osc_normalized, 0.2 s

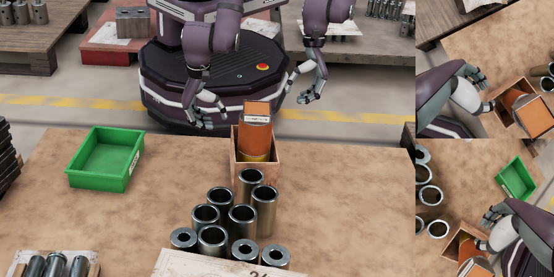R 511 -433 254, 35 51 -79, -54 -58 -61, 34, tips 15 18 140, 21 66 140, 4 67 140, -12 67 136, -27 70 121. L 558 -162 260, -21 -62 -75, -65 -49 58, 34, tips 15 -18 140, 21 -66 140, 4 -67 141, -12 -67 136, -28 -70 121. Camera 1351 -1186 969, -62 54 -57, 65 76 1

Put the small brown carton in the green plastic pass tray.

[0.001, 0.002, -0.121, 0.000, 0.000, 0.000, 0.41, 0.000, 0.000, 0.000, 0.000, 0.000, 0.000, 0.000, 0.000, 0.000, 0.000, 0.000, 0.000, 0.000, 0.000, 0.000, -0.003, 0.002, -0.117, 0.000, 0.000, 0.000, 0.40, 0.000, 0.000, 0.000, 0.000, 0.000, 0.000, 0.000, 0.000, 0.000, 0.000, 0.000, 0.000, 0.000, 0.000, 0.000]
